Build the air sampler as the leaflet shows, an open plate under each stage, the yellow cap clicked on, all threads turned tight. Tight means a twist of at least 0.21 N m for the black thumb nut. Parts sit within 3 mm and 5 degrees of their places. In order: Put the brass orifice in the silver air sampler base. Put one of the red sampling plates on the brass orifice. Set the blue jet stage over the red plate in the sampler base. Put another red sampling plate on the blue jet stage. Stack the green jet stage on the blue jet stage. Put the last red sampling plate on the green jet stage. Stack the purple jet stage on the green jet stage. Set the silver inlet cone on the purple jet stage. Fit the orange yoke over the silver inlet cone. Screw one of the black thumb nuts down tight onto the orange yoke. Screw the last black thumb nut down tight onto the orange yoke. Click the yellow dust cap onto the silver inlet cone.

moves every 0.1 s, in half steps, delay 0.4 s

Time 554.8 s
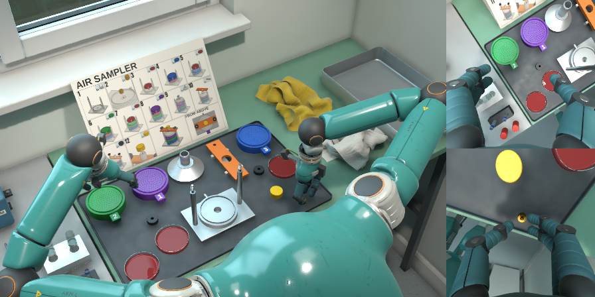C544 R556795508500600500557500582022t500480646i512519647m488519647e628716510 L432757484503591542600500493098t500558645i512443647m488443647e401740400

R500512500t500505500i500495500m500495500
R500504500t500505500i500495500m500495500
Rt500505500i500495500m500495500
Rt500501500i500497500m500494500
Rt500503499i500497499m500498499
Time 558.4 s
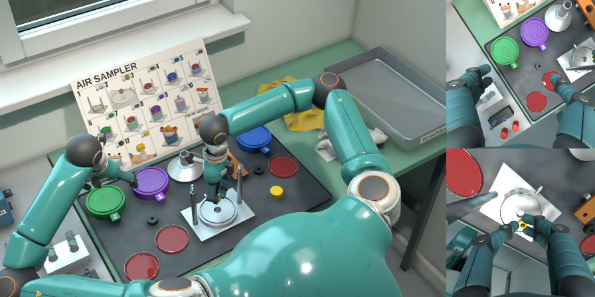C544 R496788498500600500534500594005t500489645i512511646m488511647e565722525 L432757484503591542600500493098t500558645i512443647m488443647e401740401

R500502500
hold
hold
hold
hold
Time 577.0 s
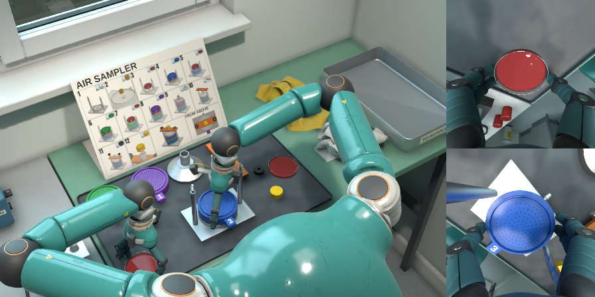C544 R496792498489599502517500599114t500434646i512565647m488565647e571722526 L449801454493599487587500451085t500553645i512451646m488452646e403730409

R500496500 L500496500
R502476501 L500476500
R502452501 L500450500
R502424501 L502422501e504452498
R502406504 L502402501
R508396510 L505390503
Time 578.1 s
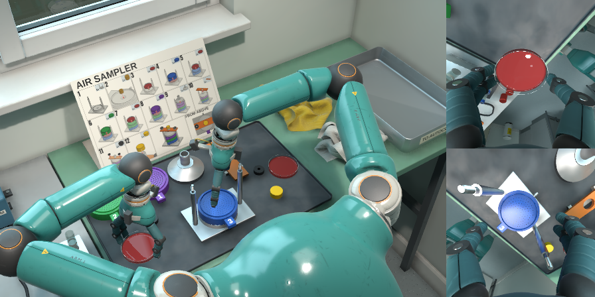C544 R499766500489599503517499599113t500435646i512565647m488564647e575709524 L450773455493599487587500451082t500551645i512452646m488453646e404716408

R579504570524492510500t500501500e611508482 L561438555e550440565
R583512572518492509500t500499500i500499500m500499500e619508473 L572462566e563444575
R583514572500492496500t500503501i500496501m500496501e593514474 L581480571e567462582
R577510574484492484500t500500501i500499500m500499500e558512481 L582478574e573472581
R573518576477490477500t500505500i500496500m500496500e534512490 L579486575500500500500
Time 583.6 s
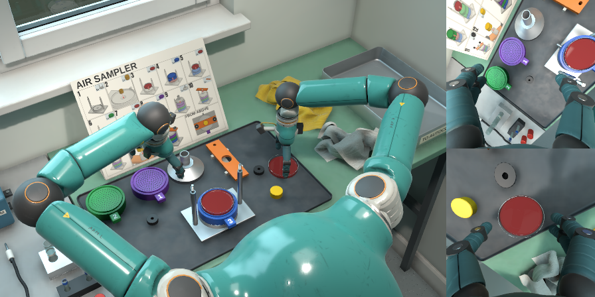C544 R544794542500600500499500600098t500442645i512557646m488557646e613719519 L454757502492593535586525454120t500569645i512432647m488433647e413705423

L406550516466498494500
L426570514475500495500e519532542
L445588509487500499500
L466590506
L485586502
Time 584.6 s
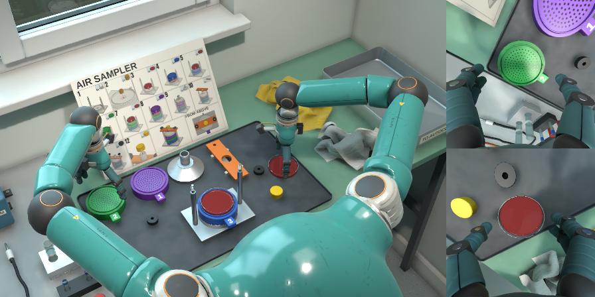C544 R544794542500600500499500600098t500442645i512557646m488557646e613719519 L418788507500600500587500451120t500569645i512432647m488433647e415723433

hold
hold
hold
hold
L500518500
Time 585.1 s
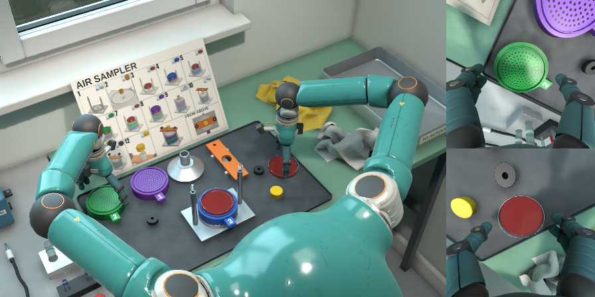C544 R544794542500600500499500600098t500442645i512557646m488557646e613719519 L419792507500600500587500451120t500569645i512432647m488433647e416724433

L498534499t500495500i500504500m500503500
L499542497t500494500i500505500m500504500
L501534498m500504500
L503522499t500497500i500504500m500504500
Li500505500m500504500
L500500500t500498500m500504500
Lt500498500i500505500m500504500
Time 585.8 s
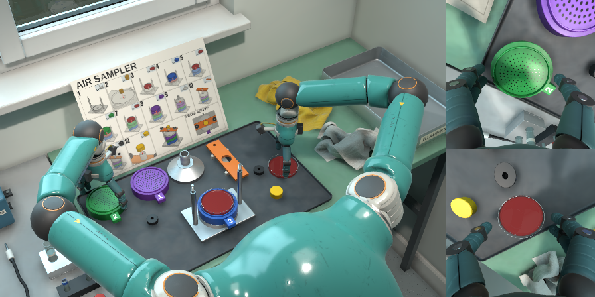C544 R544794542500600500499500600098t500442645i512557646m488557646e613719519 L419799507500600500587500451110t500563646i512437647m488436647e415728433

Lt500497500i500499500m500504500
Lt500502500i500499500m500504500
Lt500498500i500503500m500501500
Lt500490502i500509501m500506501
Lt500481502i500515501m500511501
Lt500480501i500515501m500514501
L500496500t500480501i500516501m500515501
L500476500i500517501
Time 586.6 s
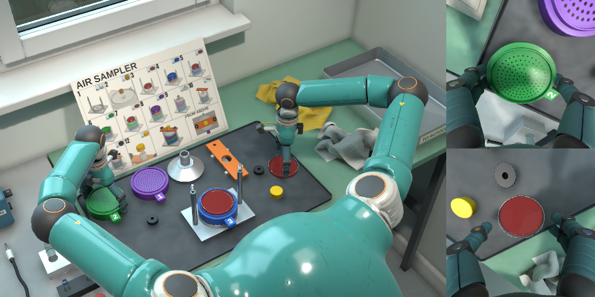C544 R544794542500600500499500600098t500442645i512557646m488557646e613719519 L419800507500600500587500451102t500561646i512442647m488442647e415729433

L500450500m500516501
L504422500
L507404500
L513392498
L521392496
L534396494e511446497
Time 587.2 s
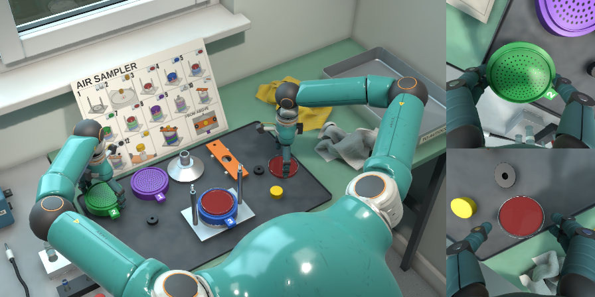C544 R544794542500600500499500600098t500442645i512557646m488557646e613719519 L419791507500600500587500451100t500560646i512442647m488443647e415724433

L544404493e514446499
L563418491
L582438488
L596452487
L601464486
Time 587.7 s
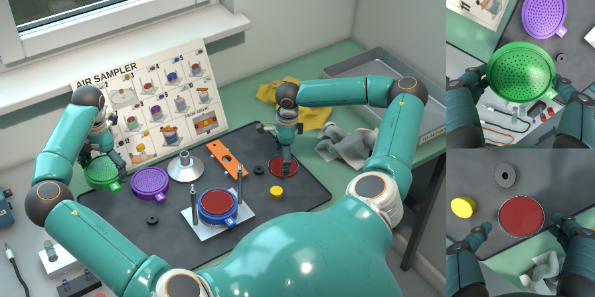C544 R544794542500600500499500600098t500442645i512557646m488557646e613719519 L426763506500600500587500451100t500560646i512442647m488443647e417710432

L603470487
L606470486
L604470485
L604470485e538470523
L603470487
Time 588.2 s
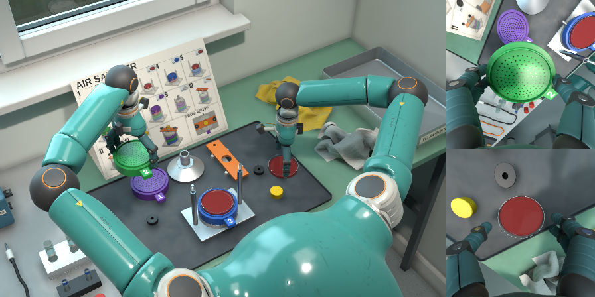C544 R544794542500600500499500600098t500442645i512557646m488557646e613719519 L453750502500600500587500451100t500560646i512442647m488443647e422703434

L603474487
L599498487
L593524488
L571560491
L545588494
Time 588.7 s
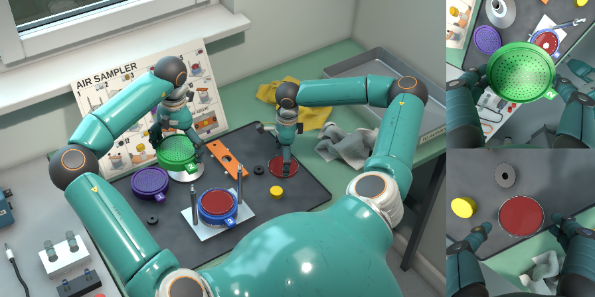C544 R544794542500600500499500600098t500442645i512557646m488557646e613719519 L481743499499600500587501451100t500560646i512442647m488443647e433696441

L525602496e500540519
L513604498
L507596500
L503580499
L500558500
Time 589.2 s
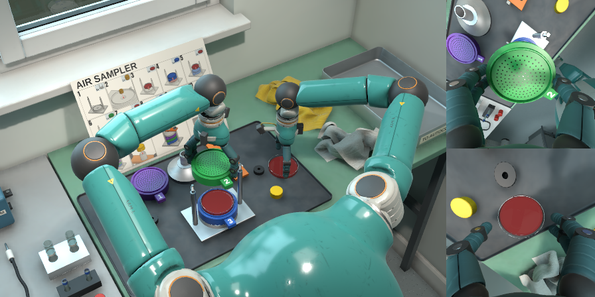C544 R544794542500600500499500600098t500442645i512557646m488557646e613719519 L495760497500600500587500451100t500560646i512442647m488443647e439702449

L500538500
L500520500
L500510500
hold
L500502500
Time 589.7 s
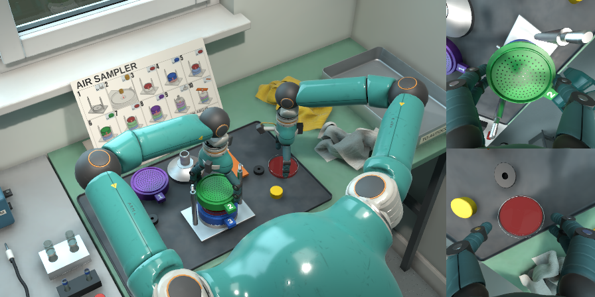C544 R544794542500600500499500600098t500442645i512557646m488557646e613719519 L496780497500600500587500451100t500560646i512442647m488443647e438711451

hold
hold
hold
L500508500
L500518500
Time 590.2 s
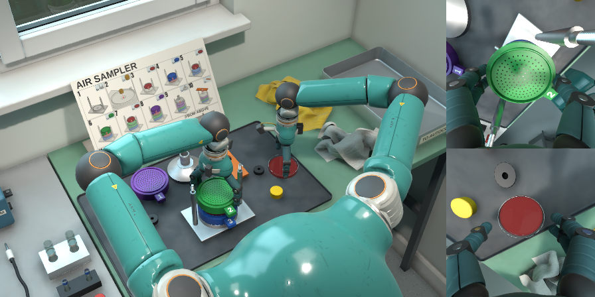C544 R544794542500600500499500600098t500442645i512557646m488557646e613719519 L496782497500600500587500451100t500560646i512442647m488443647e438712452

L500522500
L500518500
L500514500
L500510500
hold
L500502500
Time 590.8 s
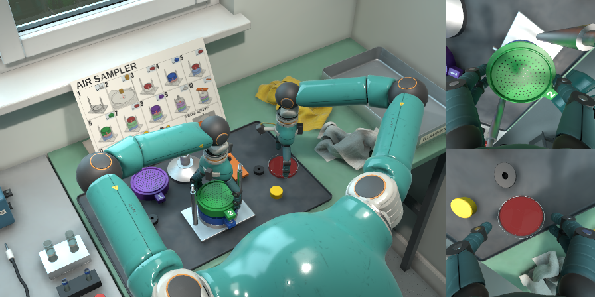C544 R544794542500600500499500600098t500442645i512557646m488557646e613719519 L496786497500600500587500451100t500560646i512442647m488443647e438715452

hold
hold
L500498500
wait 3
R500510500 L500500500t500489501i500510501m500509501
R500522500t500505500i500495500m500495500 Lt500498500i500502500m500502500
R499526502t500506500m500494500 Lt500501500i500499500m500499500
R499520502i500495500m500494500 Lt500502500i500497500m500497500
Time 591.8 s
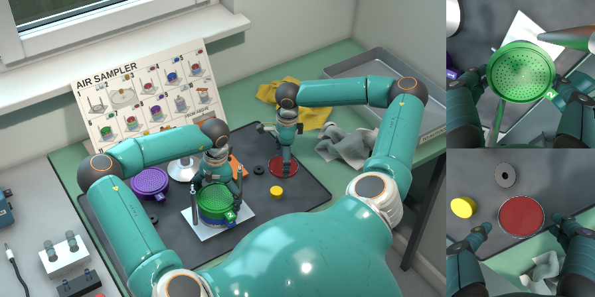C544 R544794542500600500499500600098t500442645i512557646m488557646e613719519 L496787497500600500587500451100t500560646i512442647m488443647e438715452

R500512500i500495500m500494500 L500500500t500503500i500496500m500496500
Ri500495500m500494500 Lt500505500i500495500m500494500
Rt500501500i500495500m500494500 Lt500504500
Rt500498500i500495500m500499500 Lt500502500m500497500
Ri500495500
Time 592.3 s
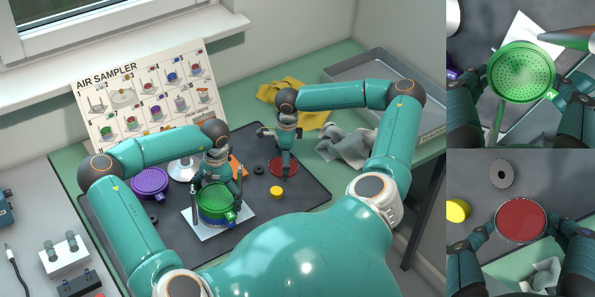C544 R544799543500600500499500600087t500448645i512552646m488551646e613722520 L496787497500600500587500451106t500563646i512439646m488440647e438716452

Rt500501500i500499500m500499500
Rt500507500i500498500m500496500
Rt500511500i500496500m500493500
Rt500513500i500493500m500491500
Ri500492500
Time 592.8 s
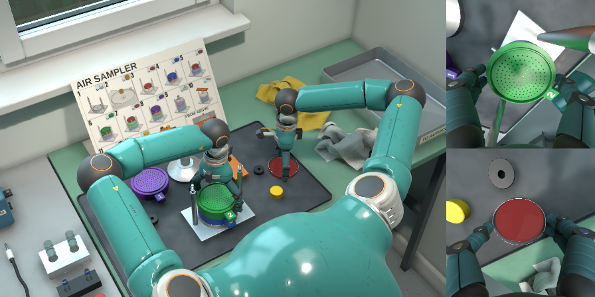C544 R544799542500600500499500600083t500447645i512547646m488548646e613722520 L496787497500600500587500451114t500566645i512436647m488435647e438716452

R500496500t500512500i500490500m500489500 L500496500
R500476500 L500478500
R500450500 L497454501t500502500i500497500m500497500
R498424499 L486432508503500499500
R495404497 L471422513507500500500
R489394491 L457438521518498501500
R483394485e490460494 L445464526530494501500
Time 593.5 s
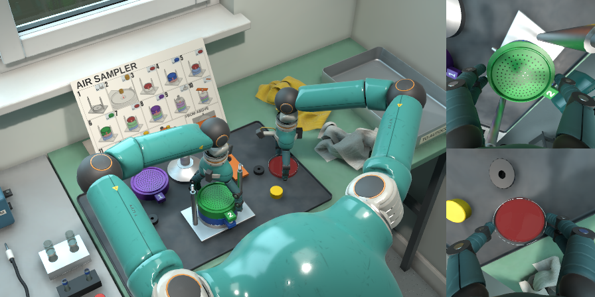C544 R544796543500600500499500600081t500448645i512547646m488547646e613720519 L496784497500600500587500451114t500566645i512436647m488435647e437713452

R476398478 L433490535537494501500
R465404470 L424504538537494501500
R449422453 L419512542531494500500e452510455
R435440441 L417514546523496497500
R426456433 L409514551507498492500
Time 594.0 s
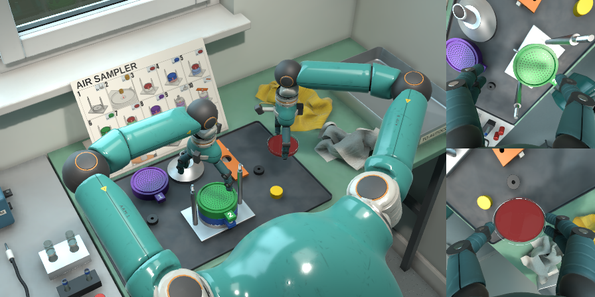C544 R541767539500600500499500600081t500448645i512546647m488547646e612710518 L484769504499598520589510455119t500569645i512432646m488432647e428707443

R423470431 L404520552492498486500
R421472430 L408528552485500482500
R424472429 L419546547484500484500
R424472429e417476499 L443564533492500490500
R422480428e415474494 L468572518
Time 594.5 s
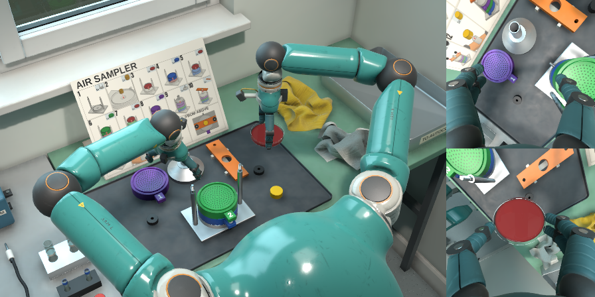C544 R526752525500600500499500600081t500448645i512546647m488547646e598704521 L463772515502594533591513460119t500568645i512432646m488432647e419713435

R426508433500498500500e420488494 L489560507
R435540441 L497536505
R456576460 L500526500
R475594476 L502510501500500500500
R489598487 L503506499
